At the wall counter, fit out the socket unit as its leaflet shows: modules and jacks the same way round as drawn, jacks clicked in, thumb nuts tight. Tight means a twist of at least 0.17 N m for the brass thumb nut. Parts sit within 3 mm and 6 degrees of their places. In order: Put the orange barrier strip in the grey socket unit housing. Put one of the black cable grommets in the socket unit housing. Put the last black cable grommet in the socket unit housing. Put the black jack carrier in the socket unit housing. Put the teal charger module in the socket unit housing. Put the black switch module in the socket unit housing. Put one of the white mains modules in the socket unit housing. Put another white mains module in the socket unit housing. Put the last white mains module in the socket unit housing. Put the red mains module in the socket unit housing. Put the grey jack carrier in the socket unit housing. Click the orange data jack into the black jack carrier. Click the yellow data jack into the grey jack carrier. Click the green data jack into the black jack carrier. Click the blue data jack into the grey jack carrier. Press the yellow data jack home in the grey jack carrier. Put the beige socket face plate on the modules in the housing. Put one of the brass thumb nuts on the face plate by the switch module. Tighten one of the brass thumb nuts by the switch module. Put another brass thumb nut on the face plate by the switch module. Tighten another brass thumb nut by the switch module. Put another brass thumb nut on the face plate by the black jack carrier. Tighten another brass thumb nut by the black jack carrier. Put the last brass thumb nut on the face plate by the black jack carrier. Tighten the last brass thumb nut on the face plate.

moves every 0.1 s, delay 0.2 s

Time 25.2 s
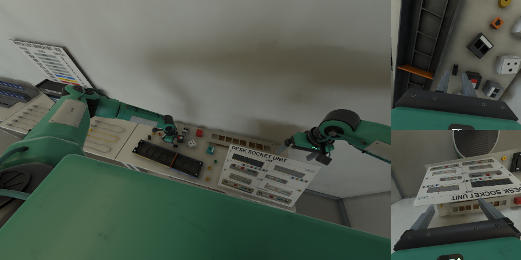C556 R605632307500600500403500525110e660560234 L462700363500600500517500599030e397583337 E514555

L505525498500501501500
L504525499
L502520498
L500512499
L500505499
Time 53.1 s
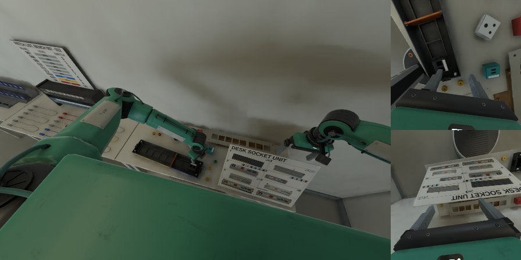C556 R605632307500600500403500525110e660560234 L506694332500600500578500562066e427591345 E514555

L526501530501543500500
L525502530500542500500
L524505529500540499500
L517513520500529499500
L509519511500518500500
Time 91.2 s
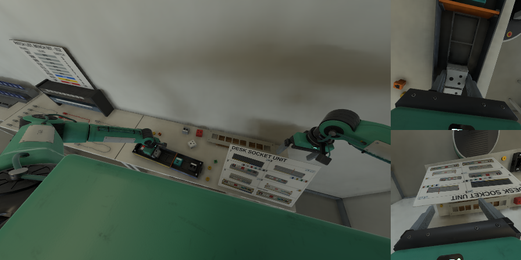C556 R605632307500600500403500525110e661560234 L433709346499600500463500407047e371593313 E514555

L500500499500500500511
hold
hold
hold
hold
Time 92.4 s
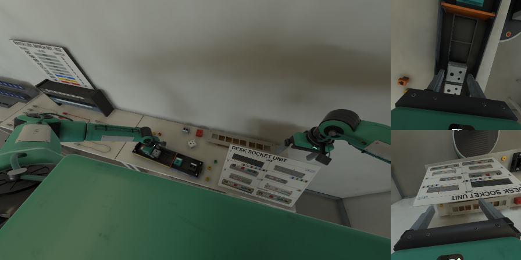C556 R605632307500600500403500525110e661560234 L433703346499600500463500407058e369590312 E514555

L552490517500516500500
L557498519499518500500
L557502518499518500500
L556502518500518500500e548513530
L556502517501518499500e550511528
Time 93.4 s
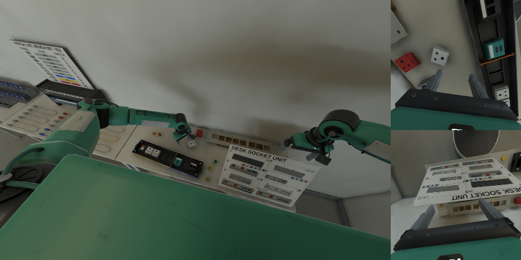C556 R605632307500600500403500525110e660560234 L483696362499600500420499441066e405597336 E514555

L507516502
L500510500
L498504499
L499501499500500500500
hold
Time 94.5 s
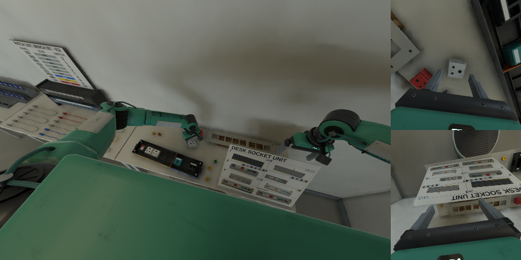C556 R605632307500600500403500525110e660560234 L494703366500600500413500451066e417602338 E514555

hold
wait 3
L500505497
L502511496501501500500
L502516496
L500517498
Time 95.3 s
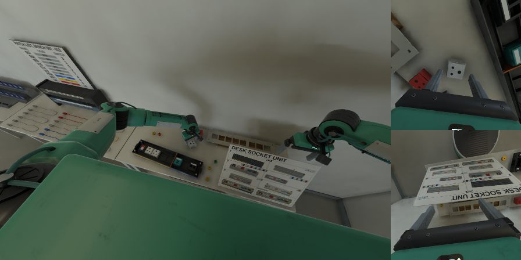C556 R605632307500600500403500525110e660560234 L494705365500600500413500451066e418602337 E514555

L499514499
L499508499
L499503499
hold
hold
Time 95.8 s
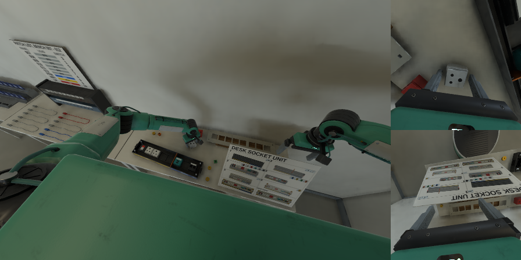C556 R605632307500600500403500525110e660560234 L494712365500600501412500452066e420607336 E514555

L499499500500500500460
L499499500500500500460
L499499500500500500460
L499499499500500500460
L499499499500500500490
L499499499500500500490
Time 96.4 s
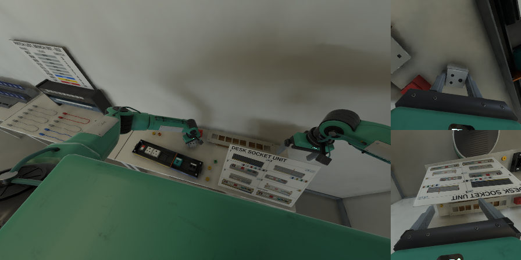C556 R605632307500600500403500525110e660560234 L494712365499600501412500452047e421607336 E514555

L499499499500500500490
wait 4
L499490499
L499479499
L499462500e488479508
L498451498500503500500e485473510
L491454493500515500500e480471508
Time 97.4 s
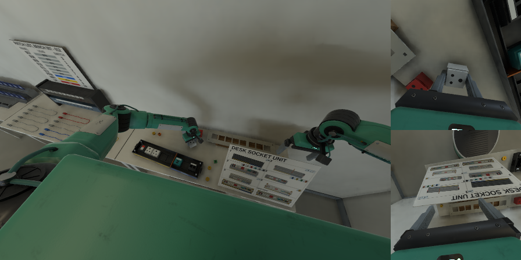C556 R605632307500600500403500525110e660560234 L494706364499600501412500452047e419605336 E514555

L483468487500529500500
L477483483499539500500
L475495481499544500500
L475502481500545500500e483488498
L475502481500545500500
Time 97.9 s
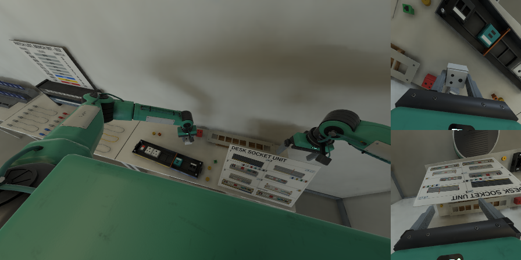C556 R605632307500600500403500525110e660560234 L487689359500600501400500495047e408592339 E514555

L475501481500545501500
L476501481500545501500
L476501481500545500500e487486498
L475501481499545500500
L475501481500545500500
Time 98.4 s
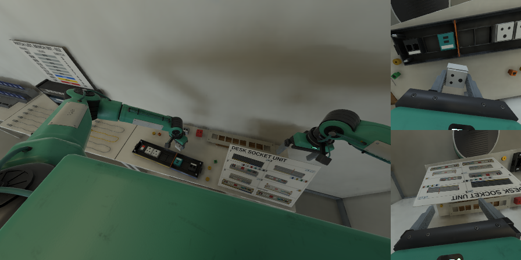C556 R605632307500600500403500525110e660560234 L474690350500600501429499570047e397586337 E514555

L475501481500545500500
L476501481500545500500e488486497
L476502481500544501500e488491495
L482505485500534501500e488502492
L486510489500524500500
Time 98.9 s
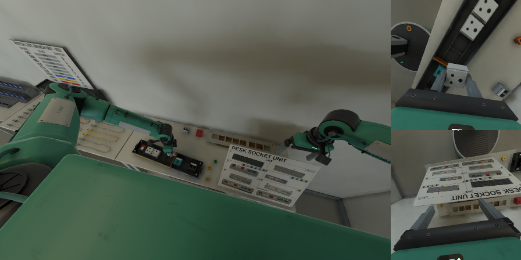C556 R605632307500600500403500525110e661560234 L462691340500600501505499600047e390579335 E514555

L492513493500514500500
L496514497500507500500
L499512498
L500508499
L500503499
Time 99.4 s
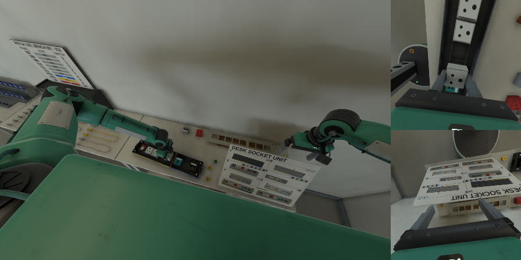C556 R605632307500600500403500525110e661560234 L457698337500600500537500593047e387581332 E514555

hold
hold
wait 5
L500500499
L500500499500501500500
hold
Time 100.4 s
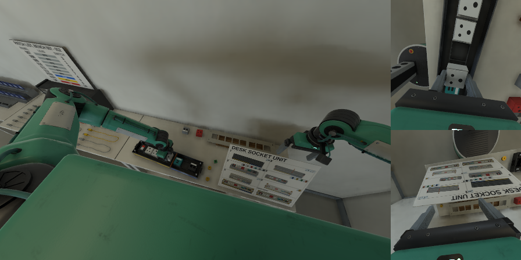C556 R605632307500600500403500525110e660560234 L457699336500600500536500593047e387582332 E514555

L500499500
hold
hold
hold
hold
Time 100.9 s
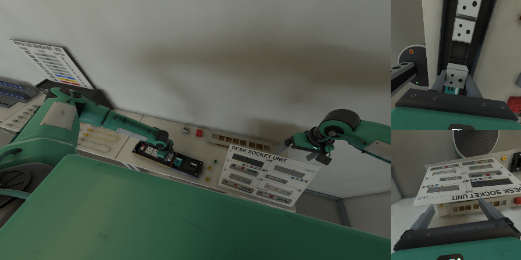C556 R605632307500600500403500525110e660560234 L457699337500600500537500593047e388582333 E514555

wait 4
L500506499
L500513499
L500517499
L501517500
L501513499
L499508499
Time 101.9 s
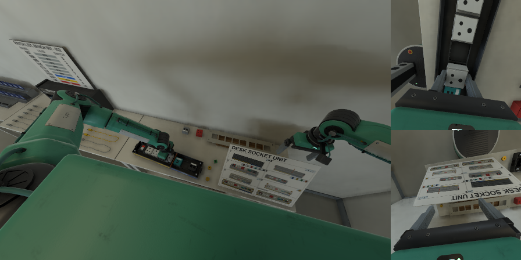C556 R605632307500600500403500525110e660560234 L457705337500600500537500593047e389585333 E514555

hold
hold
hold
L500502499
L500505499
L500505499
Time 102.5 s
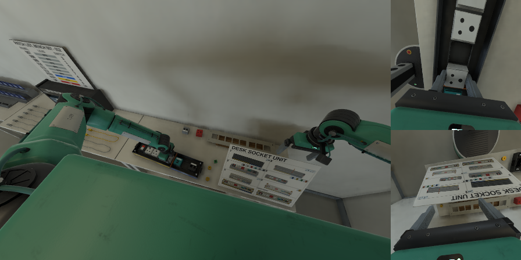C556 R605632307500600500403500525110e660560234 L457708337500600500537500593047e391588333 E514555

L500503500
hold
L499500499500499499511
hold
L499500499500500500500
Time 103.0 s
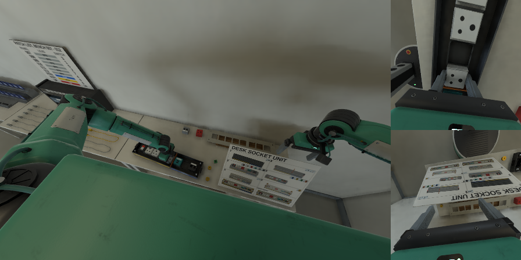C556 R605632307500600500403500525110e660560234 L457710337500600500537500593047e392589333 E514555

hold
hold
hold
L500490499
L500479499e495486502
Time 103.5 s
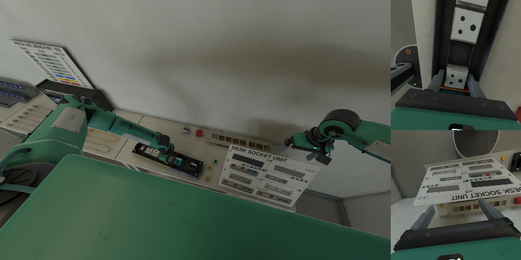C556 R605632307500600500403500525110e660560234 L457710337500600500537500593058e391589332 E514555

L500464500500499500500e490477502
L503457503500496500508e490477501
L518467519500481500500e504489506
L534484536500466500500e524502514
L544496546499458500500
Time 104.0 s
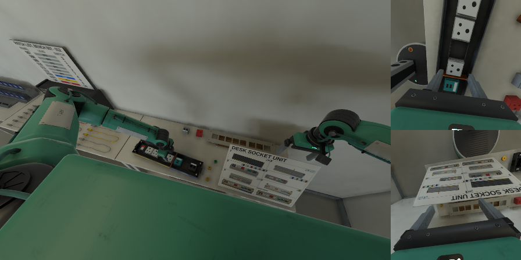C556 R605632307500600500403500525110e661560234 L459696338500600500531499595066e387582333 E514555

L545500548499456500500
L545502547500455500500
L544502545501455500500e547517513
L544501546501455500500
L545501547500455500500
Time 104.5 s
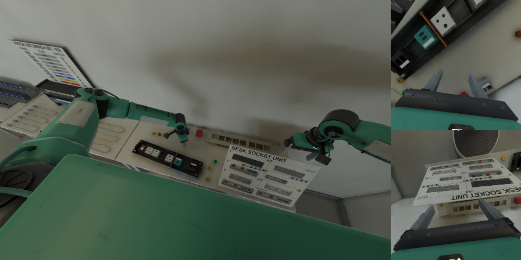C556 R605632307500600500403500525110e660560234 L481694362500600500455500589066e404587339 E514555

L543502546500456500500
L540504543501459500500e558514503
L530511532501469500500
L519518520501481500500
L507518509501492500500
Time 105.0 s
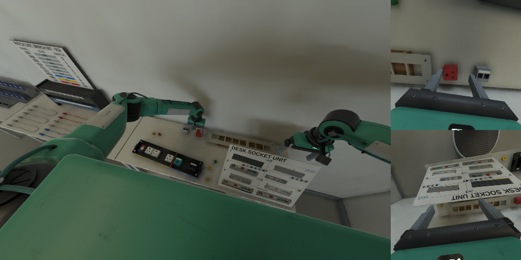C556 R605632307500600500403500525110e660560234 L504696386500600499405500531066e432596343 E514555

L501512503
hold
L497501499501500500500
L498500499
hold
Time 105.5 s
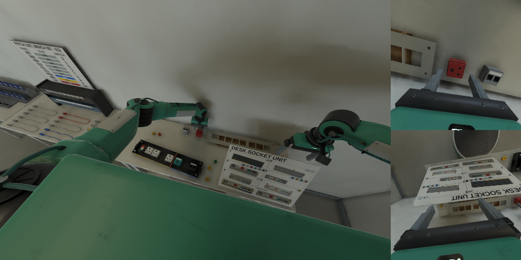C556 R605632307500600500403500525110e660560234 L508703390500600500402500520066e443601341 E514555

hold
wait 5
L498499499
hold
hold
hold
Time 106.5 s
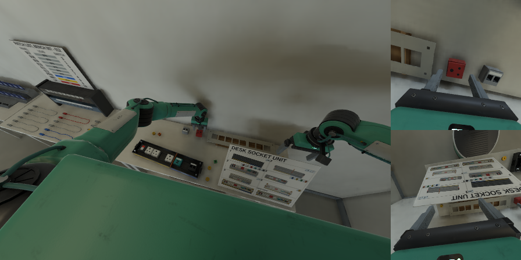C556 R605632307500600500403500525110e660560234 L508703390500600500402500519066e443601341 E514555

L499504497500501499500
L499511495
L499516496501501500500
L500516498
L499513499
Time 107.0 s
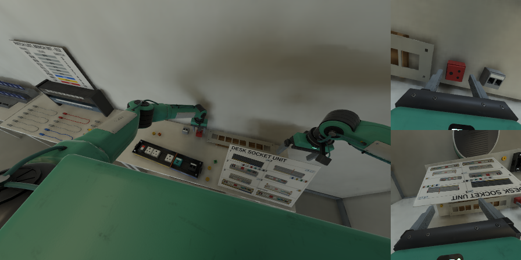C556 R605632307500600500403500525110e660560234 L508706389500600500402500520066e443603340 E514555

L499508499
hold
hold
L499499499500500500460
L499499499500500500460
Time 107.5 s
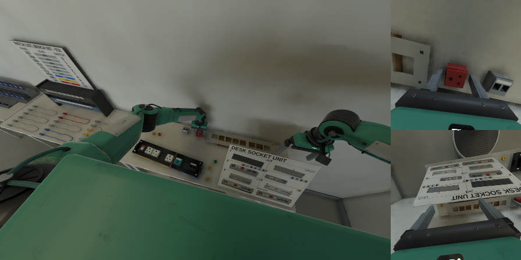C556 R605632307500600500403500525110e660560234 L508712389500600501402500521066e446607338 E514555

L499499499500500500460
L499499499500500500490
L499499499500500499490
L499499499500500499490
hold
hold
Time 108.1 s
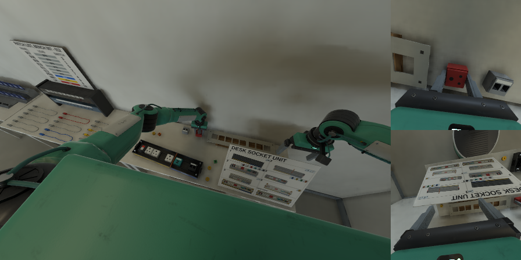C556 R605632307500600500403500525110e660560234 L508712389501600500402500521047e447607338 E514555

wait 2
L499490499
L499479499
L498462500e484477513
L496451497500498500500e477470515
L483453487500490500500e464473512
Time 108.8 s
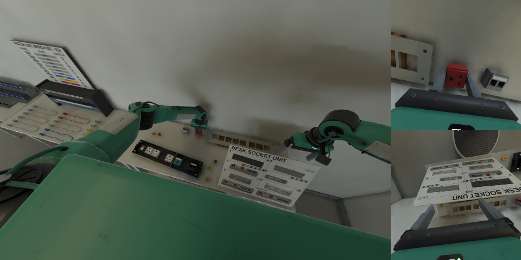C556 R605632307500600500403500525110e660560234 L508706388501600501402500521047e444604339 E514555

L469467476499482500500e453480504
L457483468499474500500e447488497
L451496463499470500500e446495490
L449502461499468500500e446499485
L449502461499468500500e448499482
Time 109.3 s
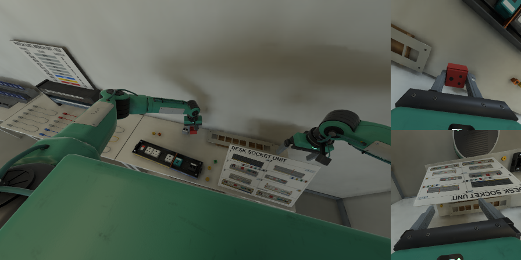C556 R605632307500600500403500525110e660560234 L494689379500600501400500491047e422592343 E514555

L450502461499469500500e450499479
L450502462499468500500e451497476
L449502461499468500500
L450502462500469500500
L452503463500469500500
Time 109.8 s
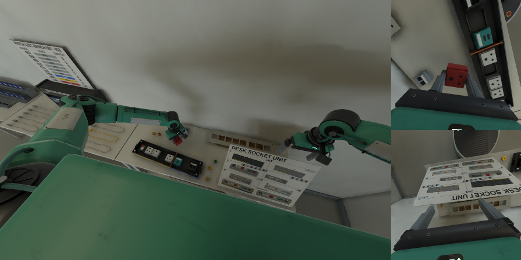C556 R605632307500600500403500525110e660560234 L468690359500600501422501437047e393590333 E514555

L458503468500473500500
L468506476499480500500
L481509485499488500500
L491512492500493500500e499503497
L495514496e503504501
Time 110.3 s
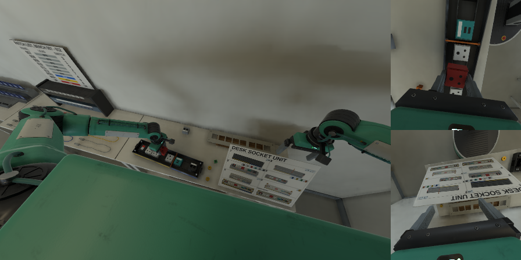C556 R605632307500600500403500525110e661560234 L447693343500600500459500409047e373589318 E514555

L498512498500499500500
L499508498
hold
hold
hold
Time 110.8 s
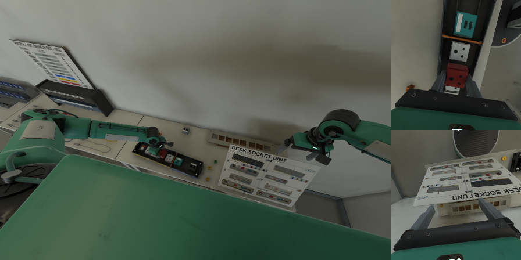C556 R605632307500600500403500525110e660560234 L445699341500600500463500407047e372590317 E514555

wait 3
L501500499
hold
hold
L500499500
hold
L500499499
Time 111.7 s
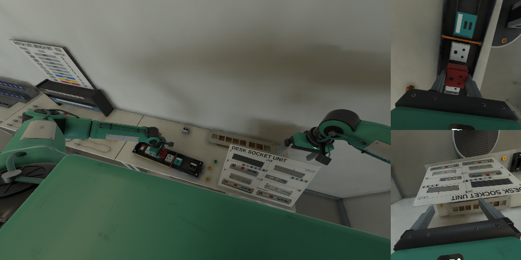C556 R605632307500600500403500525110e661560234 L445699341500600500463500407047e373591317 E514555

hold
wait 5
L499506499
L499513499
L500517499
L499517499
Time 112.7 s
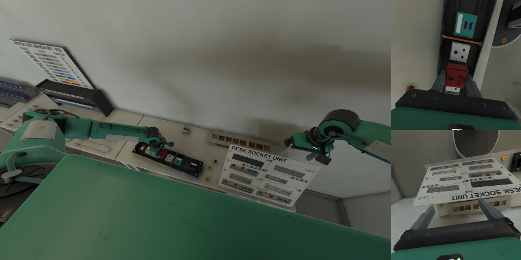C556 R605632307500600500403500525110e661560234 L445700342500600500463500407047e373591317 E514555

L499513498
L500508499
hold
L499500499
hold
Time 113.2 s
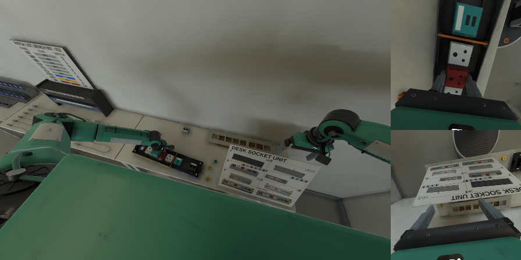C556 R605632307500600500403500525110e661560234 L445708341500600500463500407047e376596317 E514555

hold
L500502499
L500504499
L500505499
L500503499
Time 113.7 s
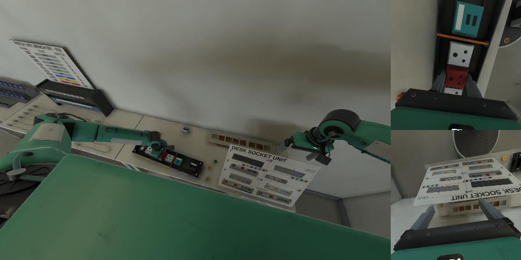C556 R605632307500600500403500525110e661560234 L445709341500600500463500407047e376596317 E514555

L500501499
L500501499500500500511
hold
hold
hold
